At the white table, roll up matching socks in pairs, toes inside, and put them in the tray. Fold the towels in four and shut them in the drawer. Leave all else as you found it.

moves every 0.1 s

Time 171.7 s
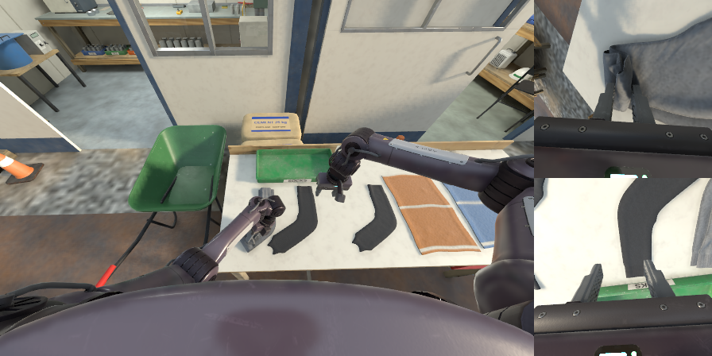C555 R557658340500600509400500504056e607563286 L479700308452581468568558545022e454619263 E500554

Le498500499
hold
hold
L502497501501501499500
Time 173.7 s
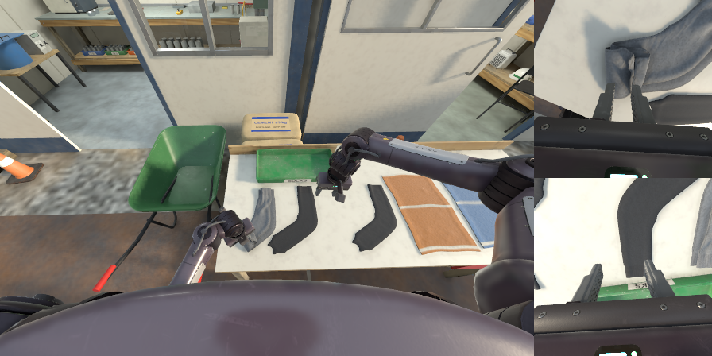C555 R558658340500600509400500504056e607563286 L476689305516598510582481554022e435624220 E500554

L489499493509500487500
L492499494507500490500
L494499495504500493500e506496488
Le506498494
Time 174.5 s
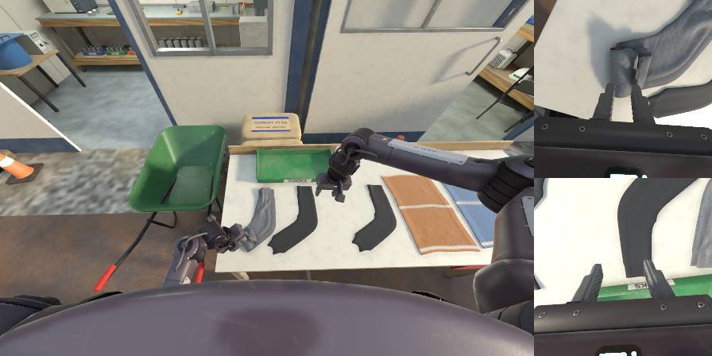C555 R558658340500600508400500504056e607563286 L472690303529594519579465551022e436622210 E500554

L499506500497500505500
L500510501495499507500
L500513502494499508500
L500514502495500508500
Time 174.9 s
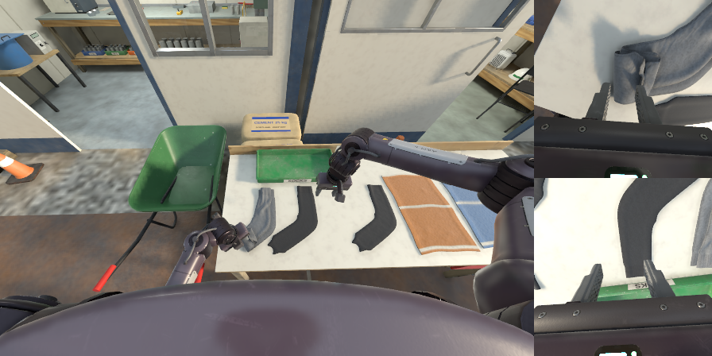C555 R558658340500600509400500504056e607563286 L472695304518598512581478554040e433623215 E500554

L500514501496500507500
L500514500
L500513500499500502500
L501510500
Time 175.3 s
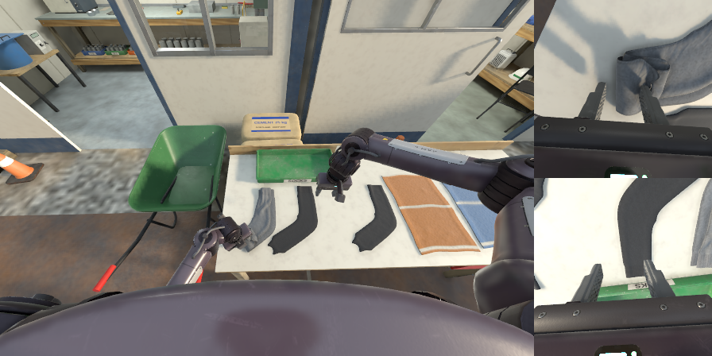C555 R558658340500600509400500504056e607563286 L473701305513599509582485555045e430624221 E500554

L501507500
hold
hold
L499500499
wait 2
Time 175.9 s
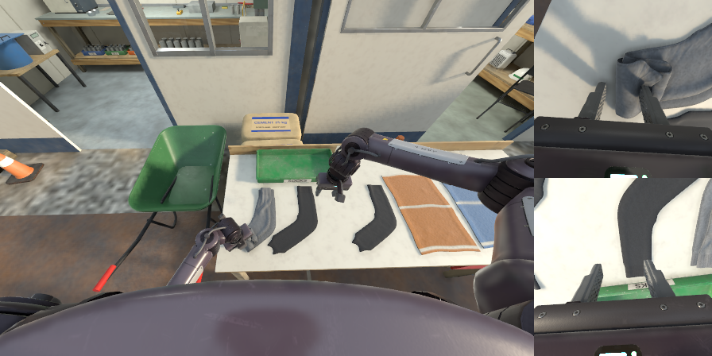C555 R558658340500600509400500504056e607563286 L473702305513599509582485555045e429624223 E500554

L500500499
L500501499
hold
L499501500
hold
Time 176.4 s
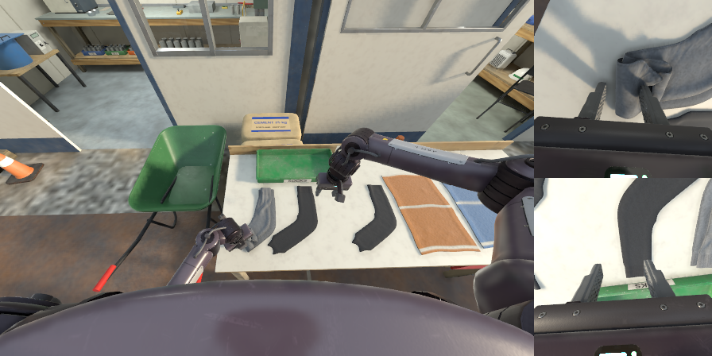C555 R558658340500600509400500504056e607563286 L473703305513599509582485555045e429624223 E500554

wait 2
L500500499500500500460
L500500499500500500460
L499500499500500500460
hold
L499500499500500500460
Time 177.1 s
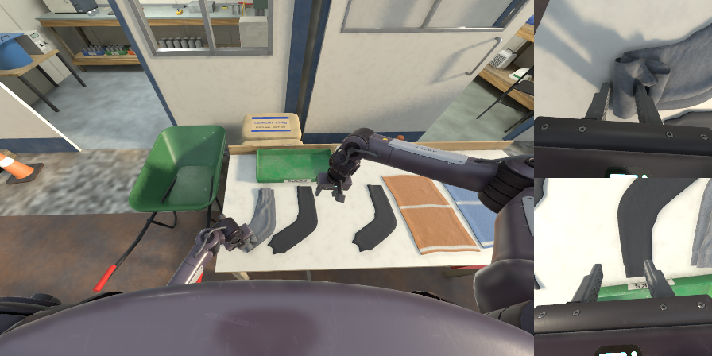C555 R558658340500600509400500504056e607563286 L473703305513599509582484555026e429624223 E500554

hold
hold
L500502498
hold
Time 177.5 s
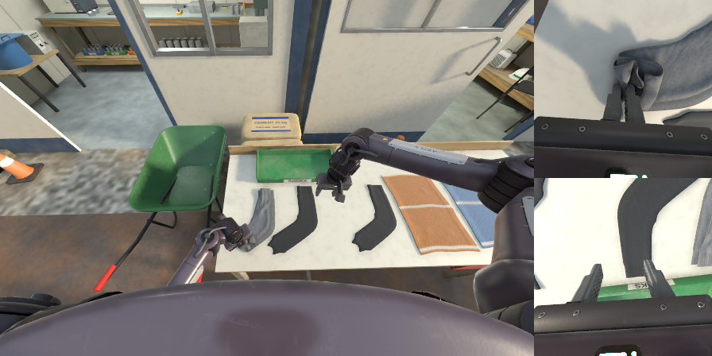C555 R558658340500600509400500504056e607563286 L473703305513599509582484555005e429624223 E500554

L499501499
hold
L499502499
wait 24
L500500499499500501500
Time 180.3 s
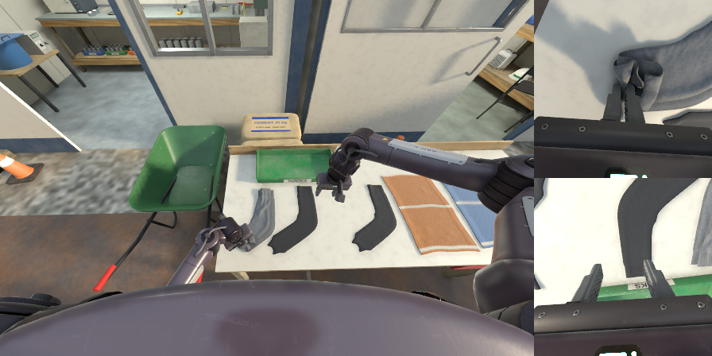C555 R558658340500600509400500504056e607563286 L473703305513599509582485555005e429624223 E500554

L500497499498500502500
L501493499497500504500
L502489500497500505500
L504488501496500506500
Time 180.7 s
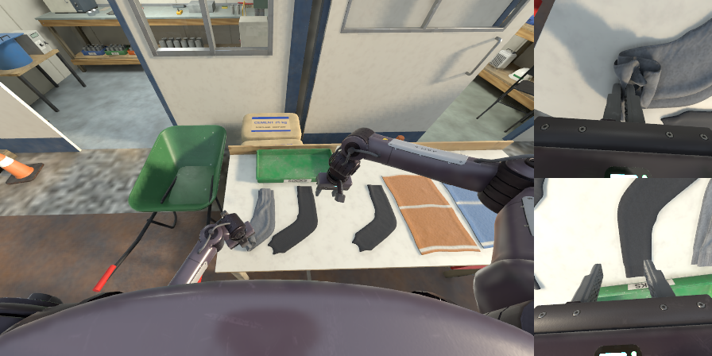C555 R558658340500600508400500504056e607563286 L474699305506600504583493555005e431625225 E500554

L505488502495500507500
L506489504495500508500
L506490505495500509500
L506491504494500509500
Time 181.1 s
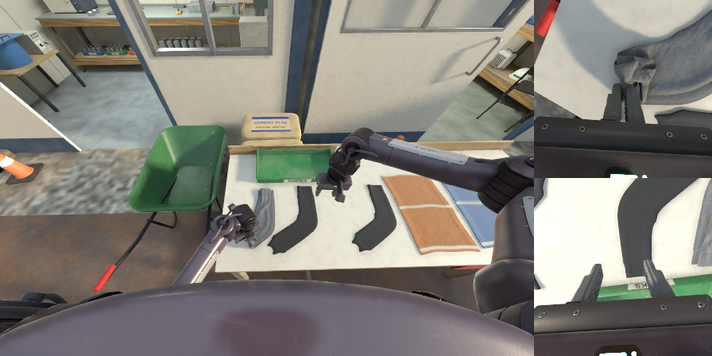C555 R558658340500600509400500504056e607563286 L477695308493600496583508555005e435626232 E500554

L506491504494500508500
L505493503496500506500
L502495501498500504500
L500498500
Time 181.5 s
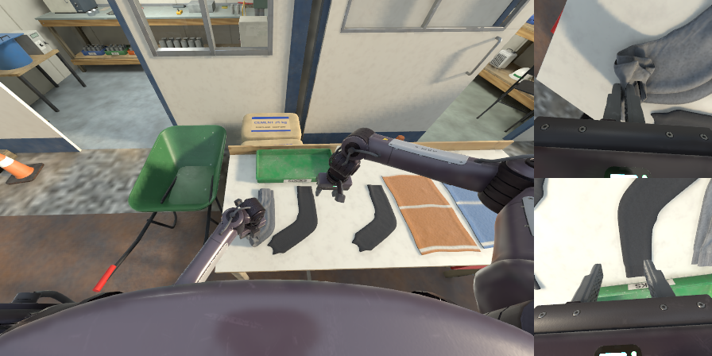C555 R558658340500600508400500504056e607563286 L479692309485598491582517554005e439626239 E500554

hold
hold
hold
hold
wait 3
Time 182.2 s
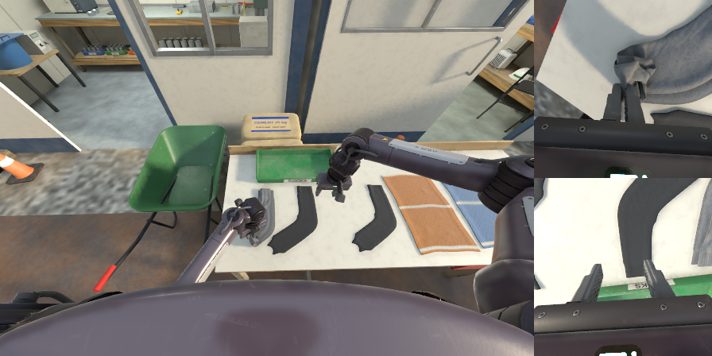C555 R558658340500600509400500504056e607563286 L479692309485598491582517554005e439626239 E500554

L497499499 B500498500
L495499498 B500496500
L494500498 B500494500
L492500499 B500492500
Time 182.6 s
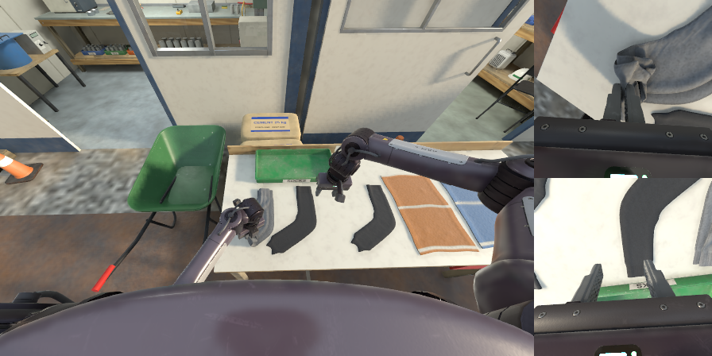C555 R558658340500600509400500504056e607563286 L477693309485598491582517554005e439626238 E500554

L491499499 B500491500
L490499499 B501490500
L488500498 B501488500
L486500499 B501487500
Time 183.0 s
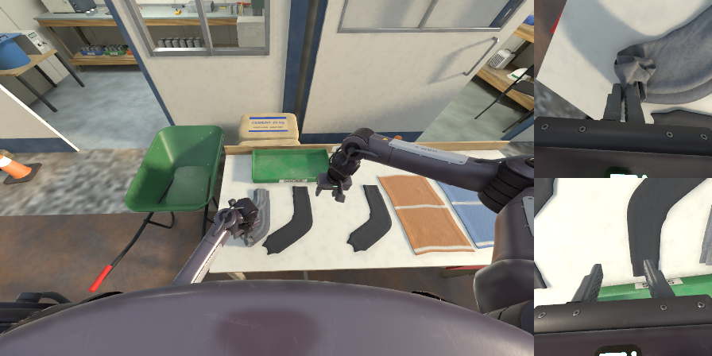C555 R558658340500600508400500504056e606563286 L472693309486599491582517554005e437626237 E500554

L485499499 B500486500
L484499498 B500486500
L484500498 B500485501
L484500498 B501484501
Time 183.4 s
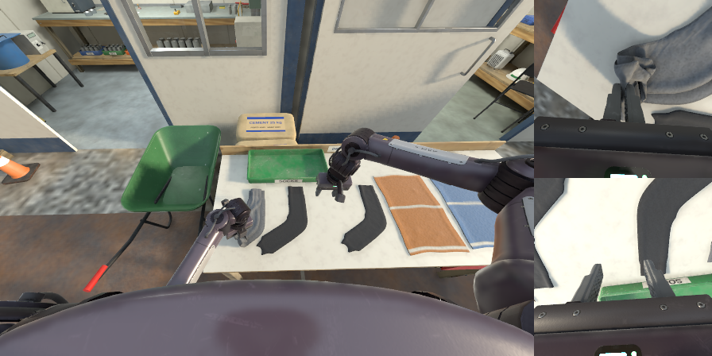C555 R558658340500600509400500504056e606563286 L466692308485598491582517554005e435626234 E500554

L484499499 B501484500
L484499499 B501484500
L484500498 B501484500
L483500498 B501484500
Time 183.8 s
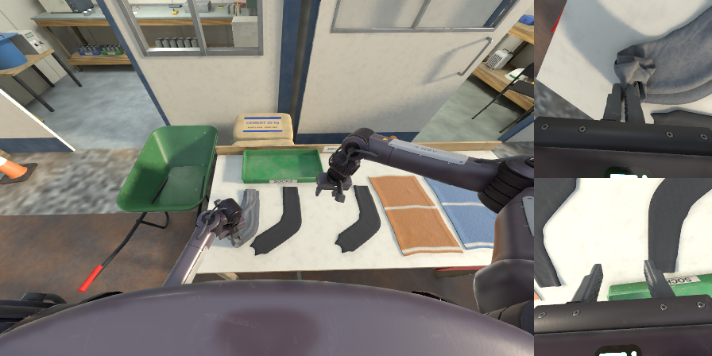C555 R558658340500600508400500504056e606563286 L459692308486598491582517554005e433626231 E500554

L484499498 B500485500
L485499498 B500486500
L486500498 B500487500
L487500499 B501488500
